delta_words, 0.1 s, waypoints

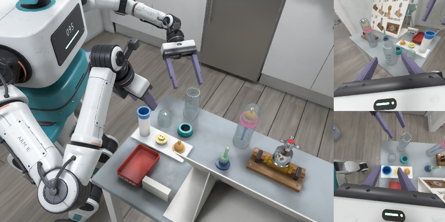R -56 598 621, 28 88 38, 80 0 -60, 61. L 95 666 792, 25 49 -84, -95 -2 -30, 88. Base. Camera 773, 2 72 70, 100 -2 0

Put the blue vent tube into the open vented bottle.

R left 2 down 17 away 11 tipnear 3 cw 1 tipleft 2 close 1 L left 2 down 7 away 2 tipnear 3 cw 3 tipright 2 B500500500
